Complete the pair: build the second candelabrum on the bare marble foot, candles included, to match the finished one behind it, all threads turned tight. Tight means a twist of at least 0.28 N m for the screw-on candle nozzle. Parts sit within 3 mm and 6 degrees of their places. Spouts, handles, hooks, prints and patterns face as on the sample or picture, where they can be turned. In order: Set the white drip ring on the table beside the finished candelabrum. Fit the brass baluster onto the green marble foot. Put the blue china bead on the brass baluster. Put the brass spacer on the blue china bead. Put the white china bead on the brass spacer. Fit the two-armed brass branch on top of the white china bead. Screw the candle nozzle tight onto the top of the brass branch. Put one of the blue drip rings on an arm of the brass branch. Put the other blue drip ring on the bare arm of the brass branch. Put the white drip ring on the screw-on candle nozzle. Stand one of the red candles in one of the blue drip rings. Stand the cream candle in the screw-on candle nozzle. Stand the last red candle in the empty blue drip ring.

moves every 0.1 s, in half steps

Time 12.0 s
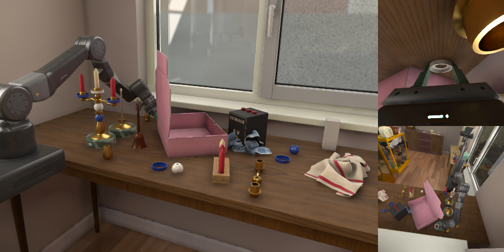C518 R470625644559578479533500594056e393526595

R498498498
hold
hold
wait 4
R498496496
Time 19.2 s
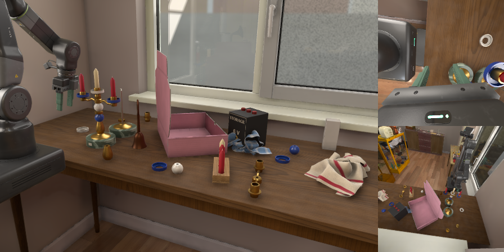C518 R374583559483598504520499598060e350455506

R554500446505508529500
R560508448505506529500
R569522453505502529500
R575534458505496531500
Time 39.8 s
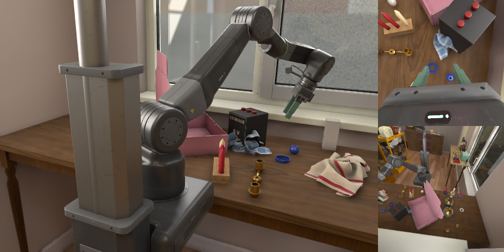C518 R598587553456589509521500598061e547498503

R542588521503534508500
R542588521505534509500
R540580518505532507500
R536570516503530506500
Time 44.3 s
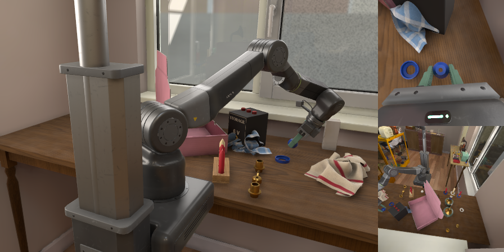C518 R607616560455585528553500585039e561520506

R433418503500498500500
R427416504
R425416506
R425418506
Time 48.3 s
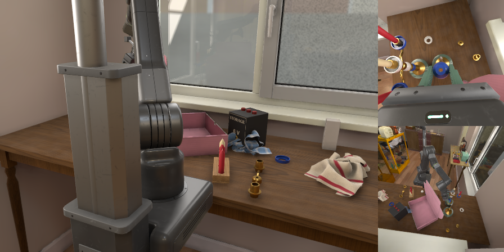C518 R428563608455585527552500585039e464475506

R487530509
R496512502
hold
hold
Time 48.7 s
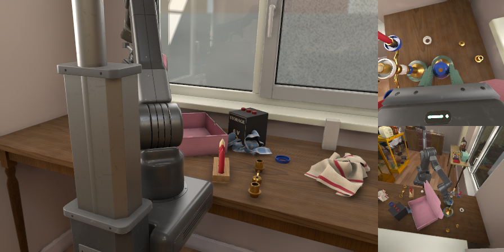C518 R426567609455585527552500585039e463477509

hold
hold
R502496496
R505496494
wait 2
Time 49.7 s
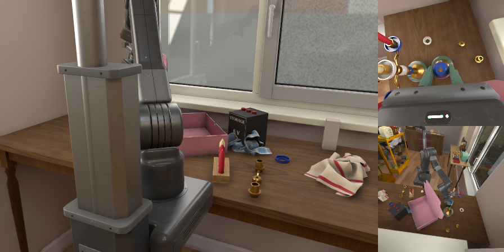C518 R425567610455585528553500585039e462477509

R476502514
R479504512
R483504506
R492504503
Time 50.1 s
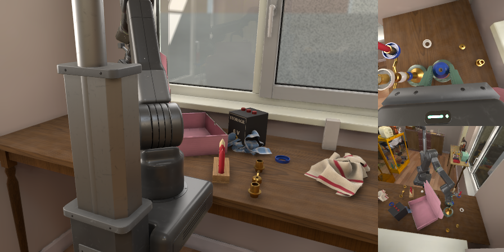C518 R420568613455585528553500585039e459480512

R498504500
R500506498
R500506496
R500506496
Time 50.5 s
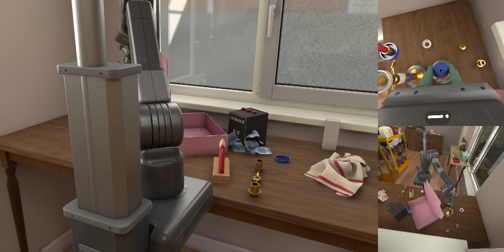C518 R419570613455585528553500585039e459480513

R502508496
R502516498
R502524498
R500542498
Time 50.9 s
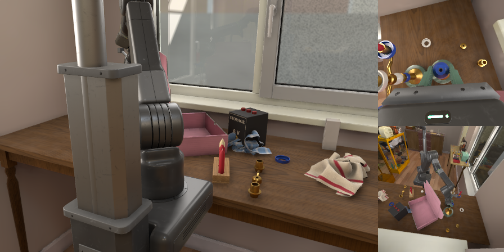C518 R420574613455585528553500585039e459482514

R500560496
R500570496
R502570498
R502562496
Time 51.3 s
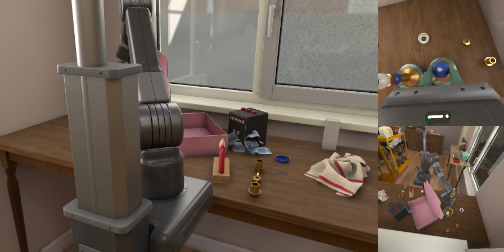C518 R419587613455585528553500585039e457487520

R502550496
R502532498
R500520498500500500519
R500508496
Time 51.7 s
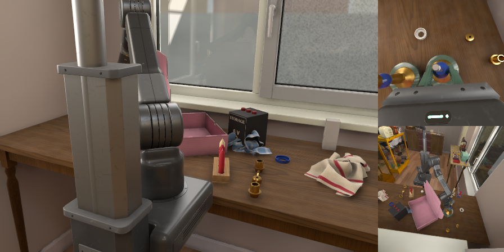C518 R420598613455585528553500585039e456491523

hold
hold
hold
hold
hold
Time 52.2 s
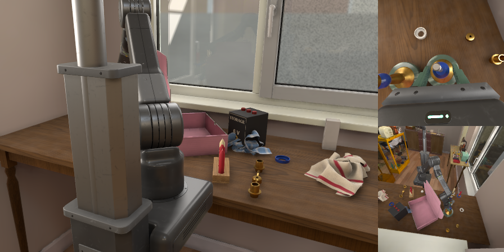C518 R419598613455585528553500585058e456491523

hold
R502488498
R502472498
R506450497500502500500
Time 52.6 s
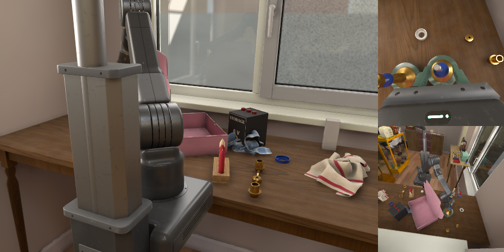C518 R420595613455585528553500585058e456490522

R511432493500504498500
R519418490498508496500
R528410487496510496500
R530416487496510496500
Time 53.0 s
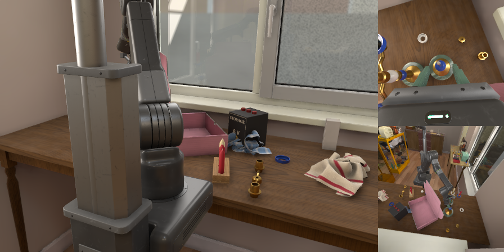C518 R425576611459587529558500581058e459481514

R527428489496510496500
R519450492496508496500
R513468493
hold
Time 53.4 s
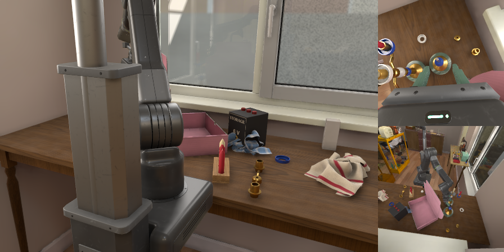C518 R428567610463588529562500579058e461477509

R502494496
hold
hold
R500498498500502500500 B500501500
B500506500
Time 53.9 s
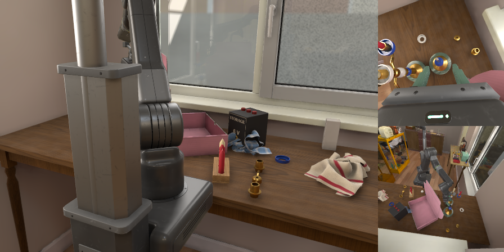C518 R428567610463588529562500578058e461477509

B500515500
B500525500
B500535500
B500544500
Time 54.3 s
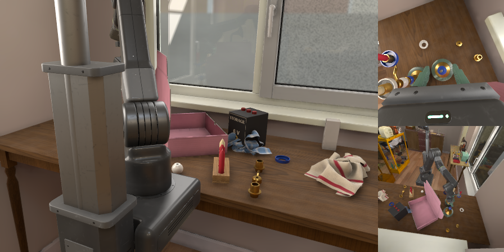C518 R417567615463588529562500578058e452477513

B500552500
B500557500
B500561500
B500564499
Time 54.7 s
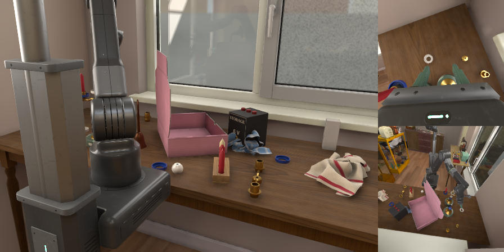C518 R392567626463588529562500578058e429477523

B500566499
B500565500
B500563500
B500559500
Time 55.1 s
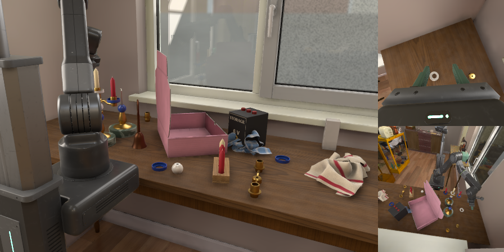C518 R366567638463588529562500578058e402477534

B500553500
B500545500
B500537500
B500529500
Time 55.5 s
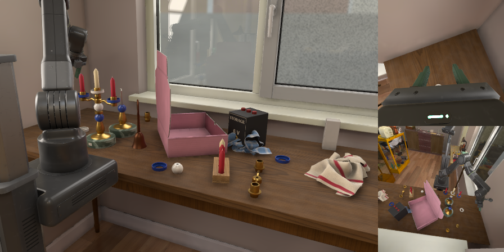C518 R350567645463588529562500578058e383476543

B500519500
B500508500
hold
hold
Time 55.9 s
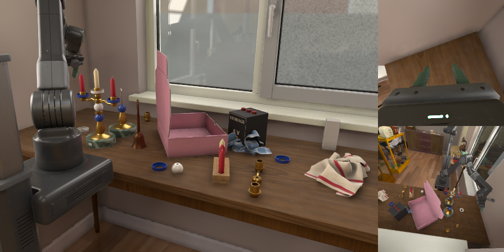C518 R346567646463588529562500578058e379476545

hold
hold
hold
hold
R502498496
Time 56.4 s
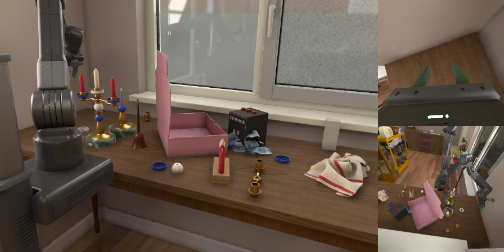C518 R346567646463588529562500578058e379477545

hold
hold
R510504499
R522514502
R540528506502502500500
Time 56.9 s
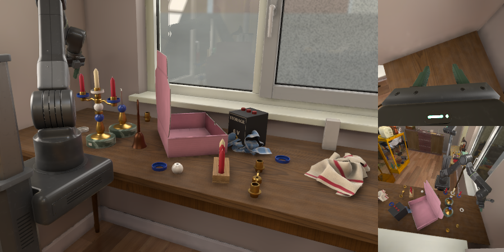C518 R348569647463588529562500578058e379477546

R555540510502504502500
R569550514502506502500
R577556514502506502500
R579556515502506502500
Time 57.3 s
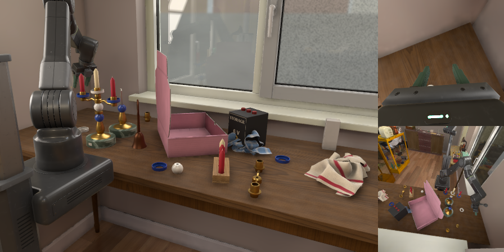C518 R362580650463587532565500576058e385480551

R579558515502504502500
R579558515502504502500
R579558517502506500500
R579556517502506500500
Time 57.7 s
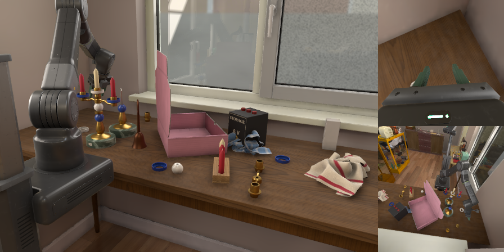C518 R380593655463587534568500573058e393487560

R579556515504504502500
R579556515504504502500
R577556516502506502500
R571552514502506500500
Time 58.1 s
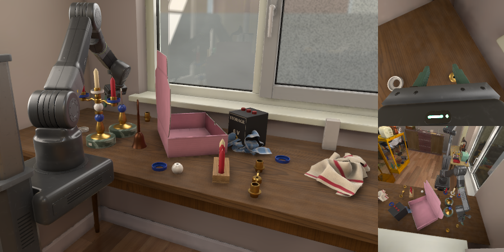C518 R397606659463585537571500571058e402496567

R561544511502504500500
R544530507
R526518503500502500500
R512506501
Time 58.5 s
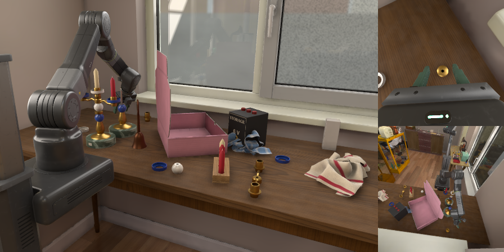C518 R407614661463585538572500569058e408502572

hold
hold
hold
hold
R500510498502500500500
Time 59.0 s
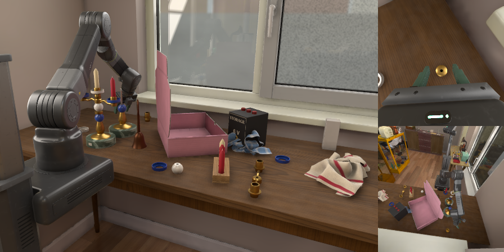C518 R407614662464585538573500569058e408502572

R500524498
R500538496
R500540498
R500534498
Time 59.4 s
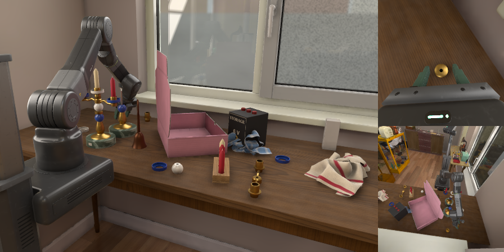C518 R407623661464585539572500569058e409506575

R500522498
R500510496
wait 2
R500498498500500500460
R500498498500500500460
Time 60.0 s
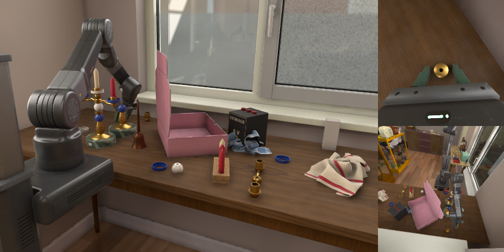C518 R407625661464585539573500569058e409508576

R500500498500500500460
hold
R500498498500500500460
R500498498500500500490
R500498498500500500490
R500498498500500500490
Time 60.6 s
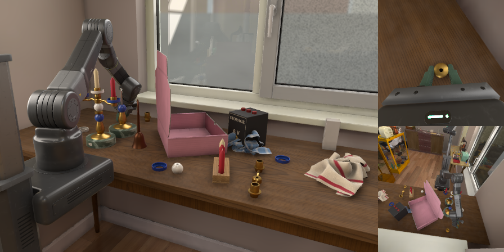C518 R407626661464585538573500569036e409508576

hold
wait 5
R500484498
R502468496
R504448482
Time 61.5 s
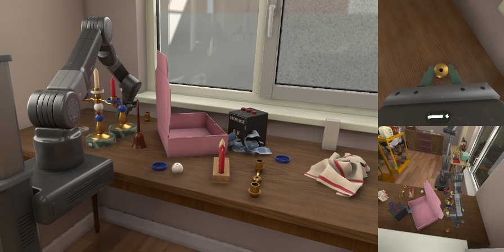C518 R408621661464585538573500569036e409506575

R508430467
R513418451
R517414439
R515414435500500502500
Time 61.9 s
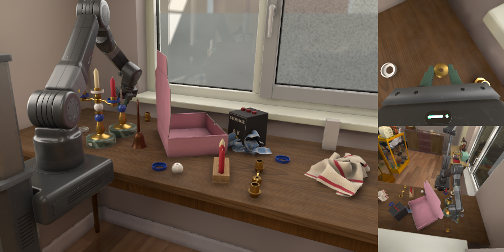C518 R411603650464585539573500569036e409492564

R515414437
R515416437
R515414435
R515416435
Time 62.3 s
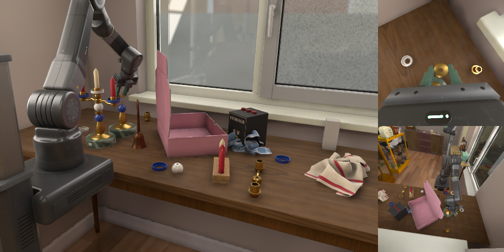C518 R414584636463584539573500569036e410477547

R517418435
R517426437
R514436441
R509456457
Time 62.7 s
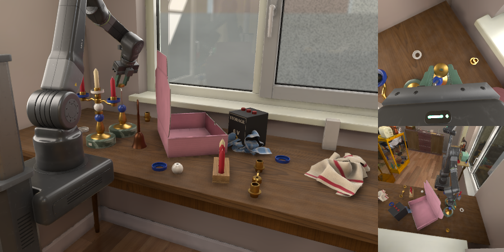C518 R418569623463584539573500569036e409467531

R505474472
R502488486
hold
hold
hold
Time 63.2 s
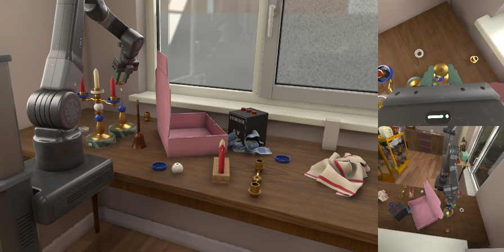C518 R418567621463585538573500569036e409465527

hold
hold
hold
R498500498
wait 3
R501498492
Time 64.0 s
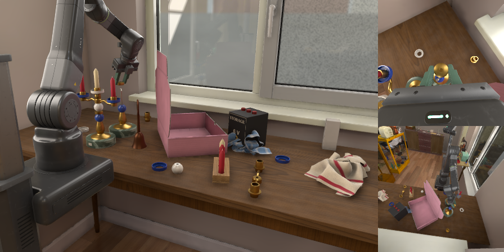C518 R418568621463585538573500569036e409465527

R504498482
R507498475
R507500471
R505504474
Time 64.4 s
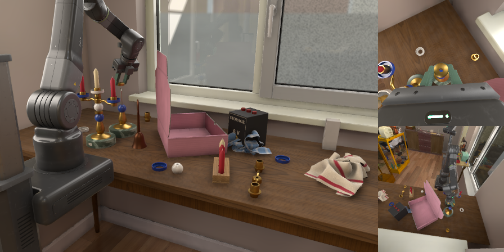C518 R419568616463585539573500569036e409464524

R502506480
R502506486500500498500
R501504492
R498506496
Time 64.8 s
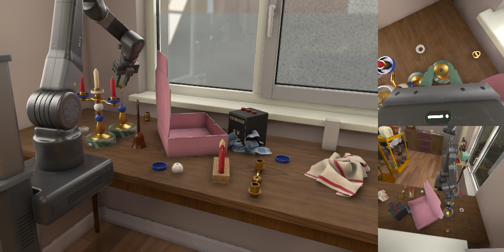C518 R420569613464585539573500569036e409463523

R498508498
R500508498
R500510498
R500516498
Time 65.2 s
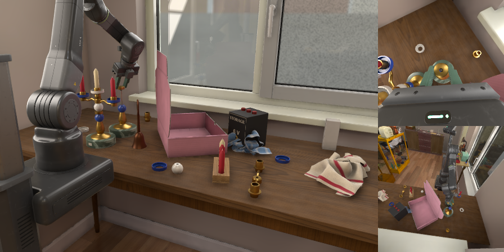C518 R420572613464585539573500569036e409464524

R498524498
R500542498
R500558498
R500560498
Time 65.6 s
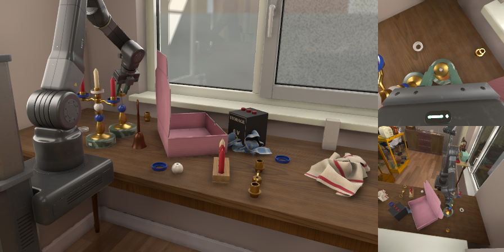C518 R420581613464585539573500569036e411466530

R500550498
R498534498
R498520498500500500517
R500508498
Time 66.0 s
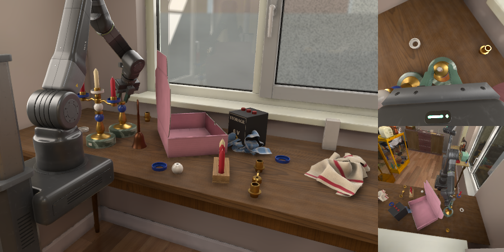C518 R420589614464585539573500569036e413469535

R500502498
hold
hold
hold
R500486498
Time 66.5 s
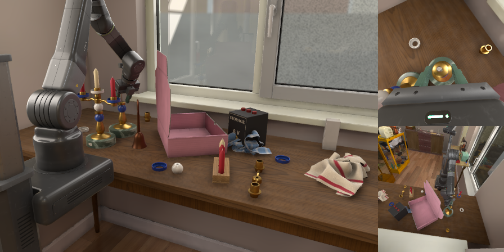C518 R420590614464585539573500569053e413470536

R501472494500500500508
R506462483
R515458469
R528452449
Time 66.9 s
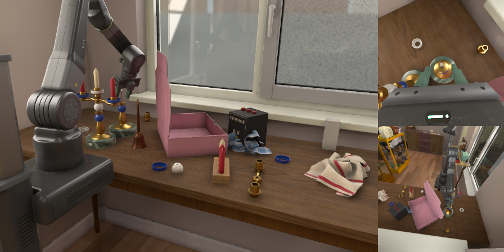C518 R421583610464585538573500569059e412466529

R536448431500498500500
R541448422498498498500
R543450418
R543454416498498498500
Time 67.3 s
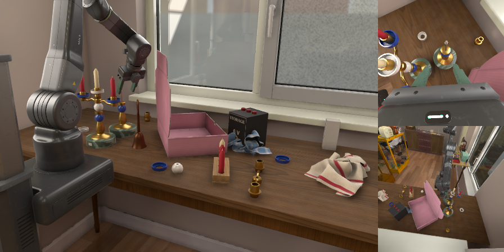C518 R430572594464585538572500569061e411460513

R544458414
R542466410498498500500
R540472408496498500500
R536484405496498498500
